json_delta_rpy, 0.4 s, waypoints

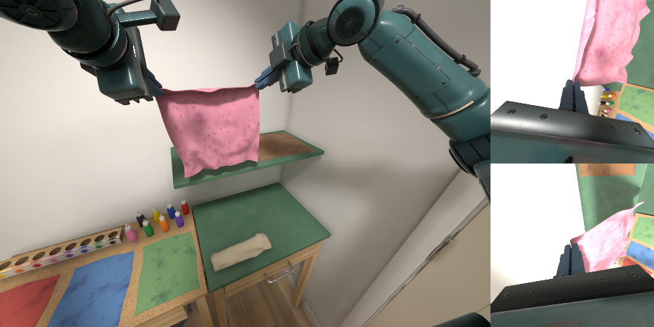R 551 -150 1430, 77 42 -47, -48 -9 -87, 2. L 506 83 1427, 87 -13 -48, -50 -8 -86, 2. Base. Head -12 30. Camera 118 -19 1461, 85 -18 -50, -21 -98 0

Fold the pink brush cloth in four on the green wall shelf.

{"right": {"position": {"x": 0.1, "y": -0.4, "z": -0.2}, "rotation": {"roll": -0.1, "pitch": 0.1, "yaw": -0.1}, "grip": 0.00}, "left": {"position": {"x": 0.0, "y": 0.5, "z": -0.2}, "rotation": {"roll": 0.0, "pitch": 0.1, "yaw": 0.1}, "grip": 0.00}, "head": {"pan": 0.0, "tilt": 0.1}}
